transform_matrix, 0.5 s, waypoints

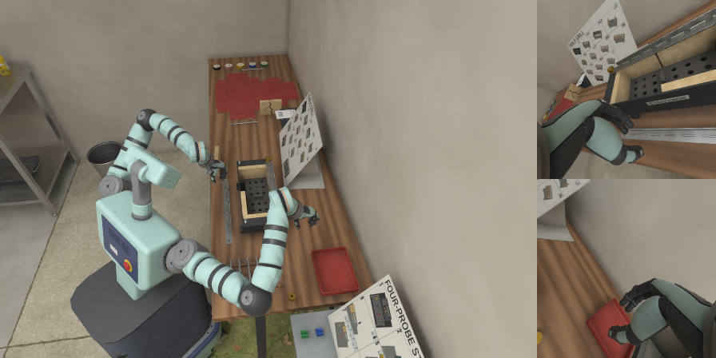R 459 -448 1081, 0 0 -100, 88 -48 0, 32, tips 13 17 105, 20 62 105, 5 62 105. L 446 -8 1012, -16 0 -99, -99 0 16, 28, tips 12 -19 105, 20 -60 105, 6 -60 105. Base. Camera -145 -824 2026, 52 47 -72, 67 -74 0
right matrix: 0.475 0.880 -0.003 0.459 0.880 -0.475 0.001 -0.448 0.000 -0.003 -1.000 1.081; gripper: 0.032; thumb: 0.013 0.017 0.105; index: 0.020 0.062 0.105; middle: 0.005 0.062 0.105
left matrix: -0.001 -0.987 -0.162 0.446 -1.000 0.001 -0.002 -0.008 0.002 0.162 -0.987 1.012; gripper: 0.028; thumb: 0.012 -0.019 0.105; index: 0.020 -0.060 0.105; middle: 0.006 -0.060 0.105
base: 0.000 0.000 0.000

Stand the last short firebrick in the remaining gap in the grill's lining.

right matrix: 0.475 0.880 -0.002 0.459 0.880 -0.475 0.002 -0.449 0.000 -0.003 -1.000 1.080; gripper: 0.033
left matrix: -0.537 -0.843 -0.041 0.555 -0.844 0.536 0.025 0.131 0.000 0.048 -0.999 0.997; gripper: 0.037; thumb: 0.012 -0.014 0.105; index: 0.020 -0.065 0.105; middle: 0.006 -0.065 0.106
base: 0.000 0.000 -0.001
